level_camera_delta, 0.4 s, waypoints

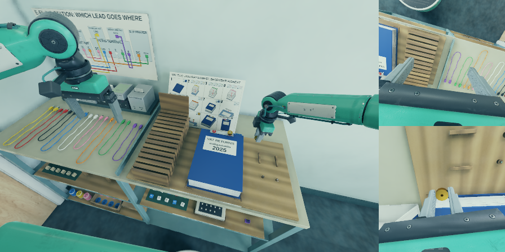R 330 572 500, 0 100 1, -13 1 -99, 25. L -260 300 343, 0 100 0, -99 0 16, 110. Base. Camera 678, 0 70 71, 100 0 0

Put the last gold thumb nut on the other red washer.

R388477527500443500476 L500500500 B500500500
